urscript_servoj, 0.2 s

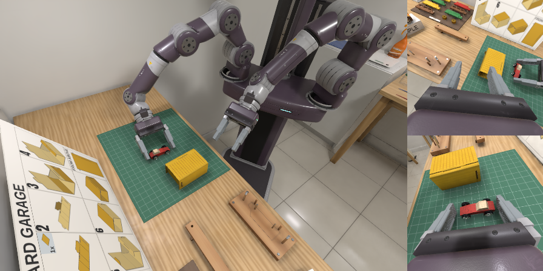R joints 39 35 65 41 -119 -69 -138, 491 -306 19, 41 72 -56, 87 -50 -1, 93. L joints -47 -17 81 76 -105 28 -52, 449 -82 143, 79 -18 -59, -22 -98 0, 60. Torso joints 644. Base. Camera 902 4 621, -66 -24 -71, -41 91 8
servoj([0.6812, 0.6091, 1.1310, 0.7238, -2.0828, -1.2049, -2.4087]) # right
rq_move(3) # right
servoj([-0.8258, -0.2953, 1.4053, 1.3200, -1.8257, 0.4968, -0.9006]) # left
rq_move(92) # left
set_torso([0.644])
set_base([0.000, 0.000, 0.0000])

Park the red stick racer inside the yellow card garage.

servoj([0.6821, 0.6155, 1.1246, 0.7208, -2.0875, -1.2061, -2.4002]) # right
rq_move(0) # right
servoj([-0.8293, -0.2847, 1.3986, 1.3151, -1.8194, 0.4986, -0.9046]) # left
set_base([0.000, 0.000, 0.0002])
